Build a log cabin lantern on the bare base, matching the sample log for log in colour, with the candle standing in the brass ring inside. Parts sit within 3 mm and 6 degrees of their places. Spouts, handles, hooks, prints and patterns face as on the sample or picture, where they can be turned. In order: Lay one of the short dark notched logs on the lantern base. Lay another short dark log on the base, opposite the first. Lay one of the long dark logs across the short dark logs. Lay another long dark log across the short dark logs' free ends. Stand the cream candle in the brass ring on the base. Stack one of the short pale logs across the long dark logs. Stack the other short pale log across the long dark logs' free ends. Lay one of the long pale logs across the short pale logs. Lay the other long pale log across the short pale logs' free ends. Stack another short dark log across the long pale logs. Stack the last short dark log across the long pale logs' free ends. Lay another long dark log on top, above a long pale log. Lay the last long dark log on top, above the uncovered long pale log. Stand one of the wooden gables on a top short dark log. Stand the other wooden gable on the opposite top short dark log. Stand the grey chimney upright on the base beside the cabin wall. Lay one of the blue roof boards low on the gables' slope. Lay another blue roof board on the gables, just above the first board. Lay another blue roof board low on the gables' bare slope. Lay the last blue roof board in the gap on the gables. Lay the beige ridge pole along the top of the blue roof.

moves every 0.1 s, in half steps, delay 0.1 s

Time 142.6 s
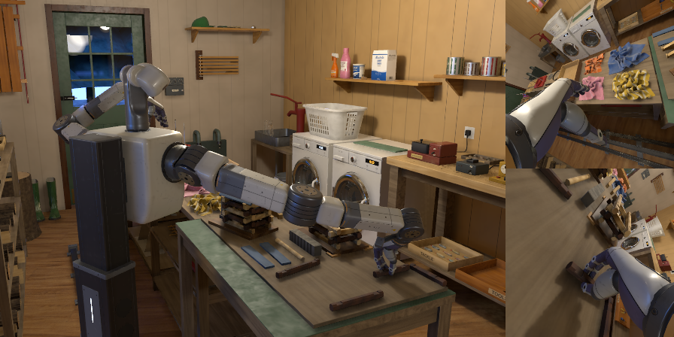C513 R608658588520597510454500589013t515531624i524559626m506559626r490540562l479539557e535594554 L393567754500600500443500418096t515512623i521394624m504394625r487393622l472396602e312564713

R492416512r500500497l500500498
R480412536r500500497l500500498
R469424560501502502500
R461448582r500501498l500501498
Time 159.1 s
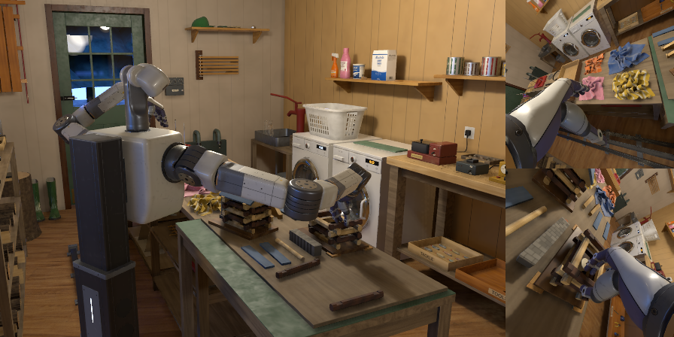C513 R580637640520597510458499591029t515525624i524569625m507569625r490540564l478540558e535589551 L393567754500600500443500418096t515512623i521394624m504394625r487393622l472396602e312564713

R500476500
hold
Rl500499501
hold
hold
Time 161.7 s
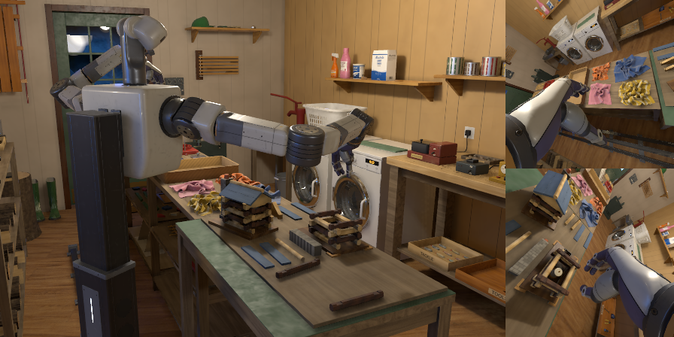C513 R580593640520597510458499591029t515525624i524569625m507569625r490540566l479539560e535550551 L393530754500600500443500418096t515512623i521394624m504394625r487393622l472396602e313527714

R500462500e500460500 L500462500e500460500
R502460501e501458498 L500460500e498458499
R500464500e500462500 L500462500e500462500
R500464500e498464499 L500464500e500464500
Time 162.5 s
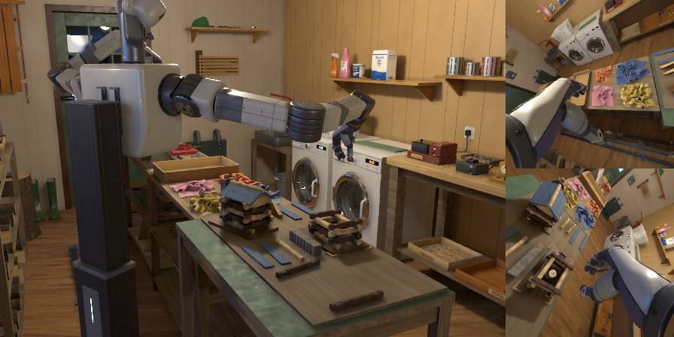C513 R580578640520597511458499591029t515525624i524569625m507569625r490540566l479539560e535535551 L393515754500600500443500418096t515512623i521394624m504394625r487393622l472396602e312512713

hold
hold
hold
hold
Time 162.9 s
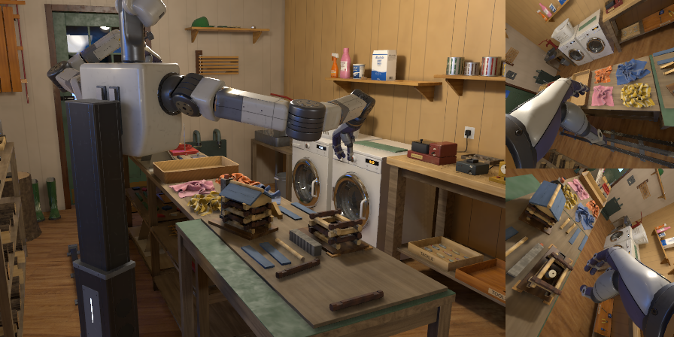C513 R580578640520597510458499591029t515525624i524569625m507569625r490540566l479539560e535535551 L393515754500600500443500418096t515512623i521394624m504394625r487393622l472396602e312512713

R492512492499498502500
R484528483499496504500
R473548470496496507500
R463562461493496509500
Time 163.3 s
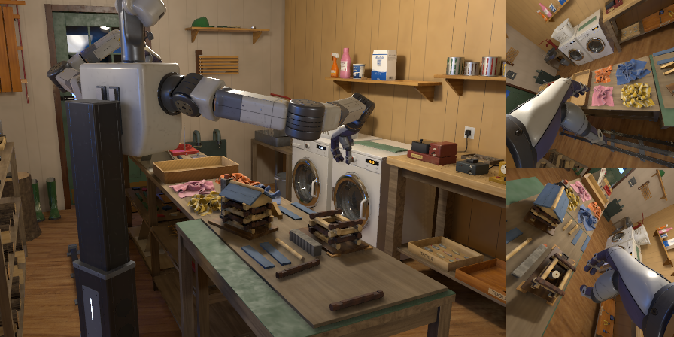C513 R578581638518598510456499590029t515525624i524569625m507569625r490540566l479539560e535534549 L393515754500600500443500418096t515512623i521394624m504394625r487393622l472396602e312512713

R455574452492494512500
R452580449492494512500
R452582449492494512500
R452584449492494514500
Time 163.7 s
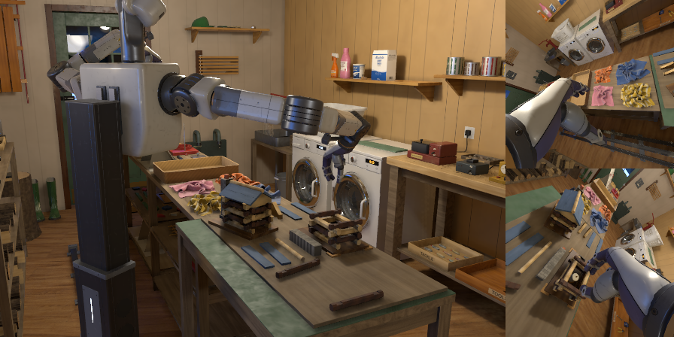C513 R569597628510599505453500588029t515525624i524569625m507569625r490540566l479539560e532531543 L393515754500600500443500418096t515512623i521394624m504394625r487393622l472396602e312512713

R454582450492492514500
R452586449490492514500
R452584449490494512500
R450584447492494512500
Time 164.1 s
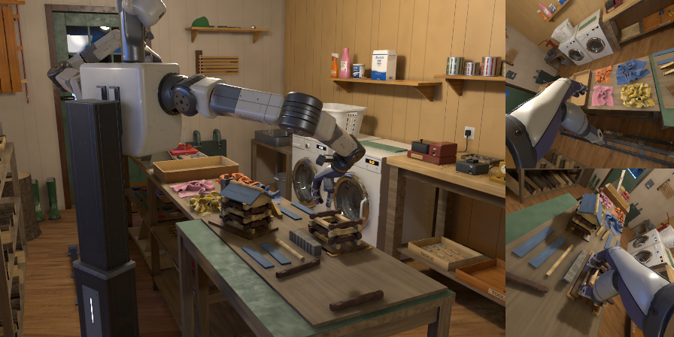C513 R558615617500600499449501586029t515525624i524569625m507569625r490540566l479539560e531530540 L393515754500600500443500418096t515512623i521394624m504394625r487393622l472396602e312512713

R452582449492494512500
R450584449492494514500
R452584449492492514500
R454584450492492512500
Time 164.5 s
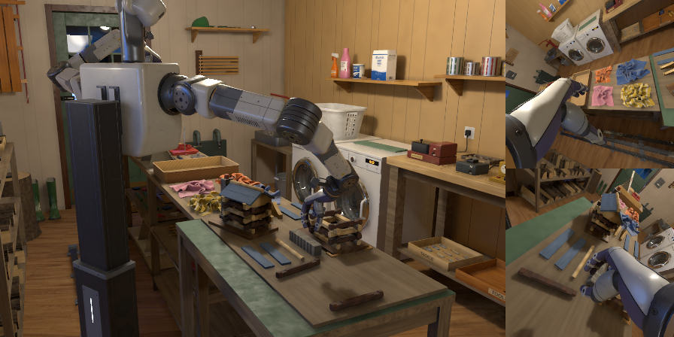C513 R548632606490599493445500583029t515525624i524569625m507569625r490540566l479539560e530534540 L392515754500600500443500418096t515512623i521394624m504394625r487393622l472396602e312512713

R456582455493494510500
R461576460493496510500
R476560475494496507500
R487544486
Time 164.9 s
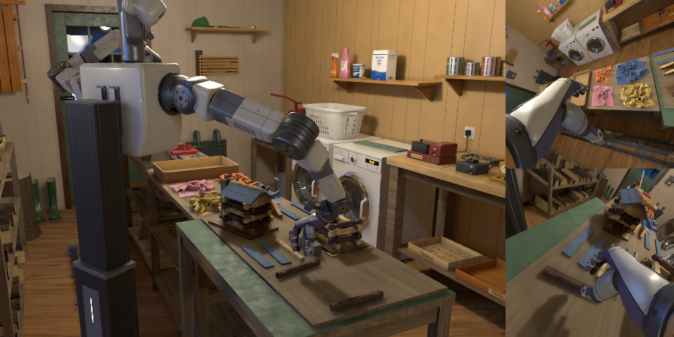C513 R539648597483598488442499581029t515525624i524569625m507569625r490540566l479539560e528544541 L393515754500600500443500418096t515512623i521394624m504394625r487393622l472396602e312512713

R495524496
R498510499
hold
hold
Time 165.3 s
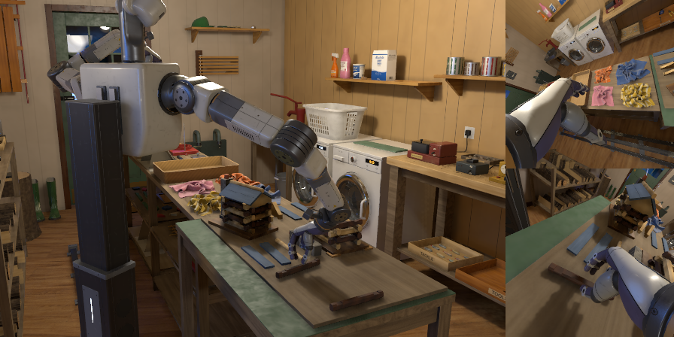C513 R538653596483598487441500581029t515525624i524569625m507569625r490540566l479539560e527549542 L393515754500600500443500418096t515512623i521394624m504394625r487393622l472396602e312512713

hold
hold
R500500500
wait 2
R498518499499502502500
R497534497499502504500
R496538499
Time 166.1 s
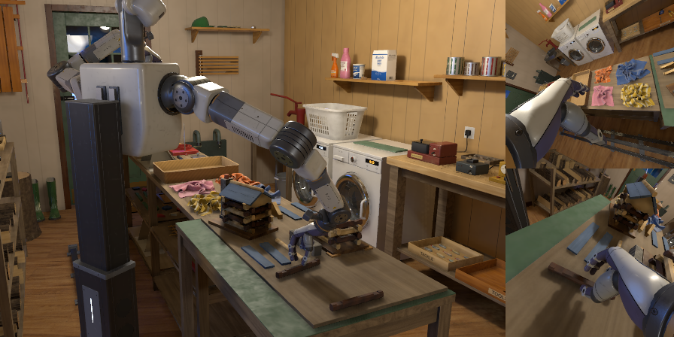C513 R538655596482597487442500581029t515525624i524569625m507569625r490540566l479539560e527550542 L392515754500600500443500418096t515512623i521394624m504394625r487393622l472396602e312512713

R498528499e498520514
R500516500
hold
hold
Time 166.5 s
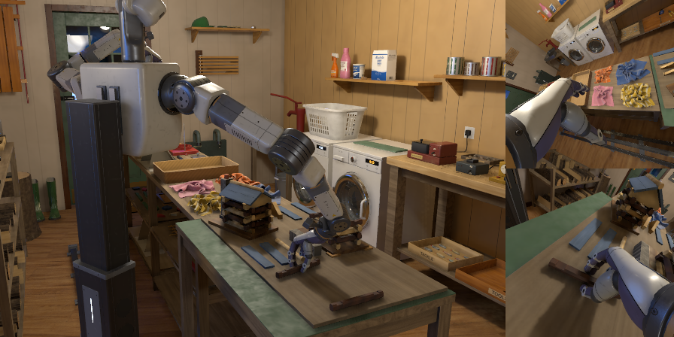C513 R537660596481597487442500581029t515525624i524569625m507569625r490540566l479539560e526555545 L393515754500600500443500418096t515512623i521394624m504394625r487393622l472396602e312512713

hold
Rt500505500i500495500m500495500
hold
Ri500495500m500495500
Rt500504500i500494500m500495500
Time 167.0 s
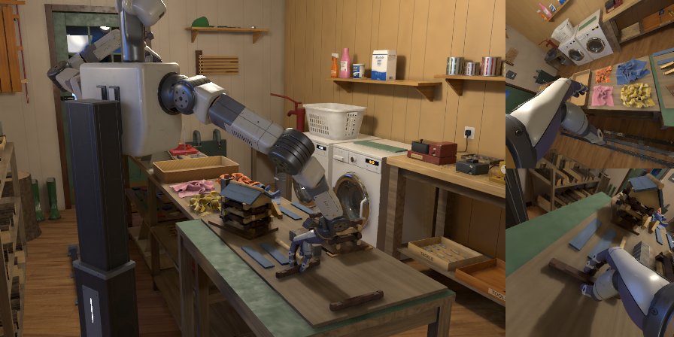C513 R537660596481597487442500581021t515529624i524565626m507565625r490540566l479539560e526555545 L393515754500600500443500418096t515512623i521394624m504394625r487393622l472396602e312512713

Ri500495500m500495500
Rt500503500i500494500m500495500
Rt501500500i500498500m500499500
Rt501506499i499497499m500498499l500500499
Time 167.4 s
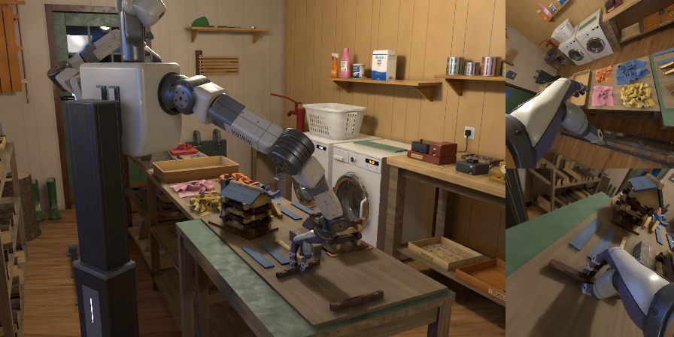C513 R537660596481597487442500581015t515530625i524560626m507561626r490540566l479539560e526555545 L392515754500600500443500418096t515512623i521394624m504394625r487393622l472396602e312512713

Rt501512497i499495498m499496498r500500497l501500497
Rt501516495i499493497m499494497
R500490500r500500497
R500472500t502515495i499492497m500492497r500500497l501500497
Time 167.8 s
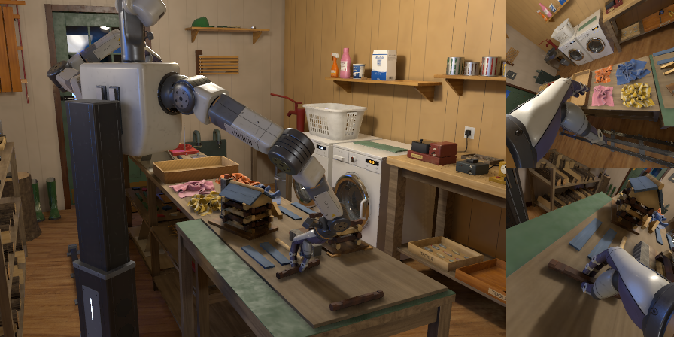C513 R537660596481597487442500581013t515532624i524560625m506560625r490540563l479539557e526555545 L393515754500600500443500418096t515512623i521394624m504394625r487393622l472396602e312512713

R500444500
R501418502500502500500r500500497
R509404513500510500500r500500497l500500498
R522404527500522500500
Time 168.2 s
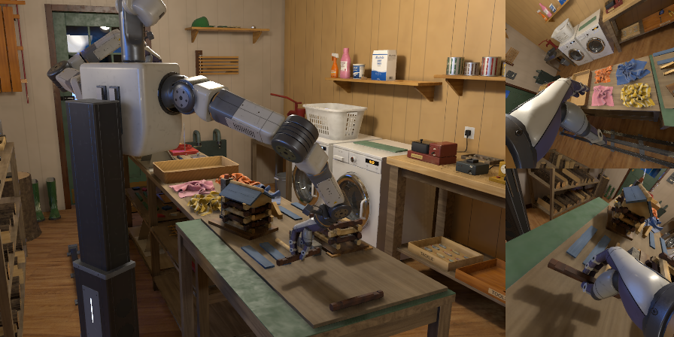C513 R538647596481597487442500582013t515532624i524560625m507560625r490540560l480539555e528546541 L393515754500600500443500418096t515512623i521394624m504394625r487393622l472396602e312512713

R532420540500532500500
R539444548500538500500r500501498l500501498
R540468550500540500500
R542482551500540500500
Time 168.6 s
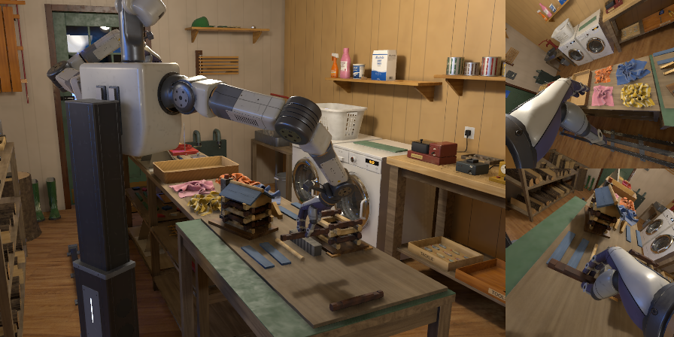C513 R544633605479597491463500593013t515532624i524560625m507560625r491540558l479539552e529534539 L392515754500600500443500418096t515512623i521394624m504394625r487393622l472396602e312512713

R542490551500542500500i498492498r499501499l500501499
R540494550500540500500
R540496550500540500500
R540494550501540498500r500502499l500501500
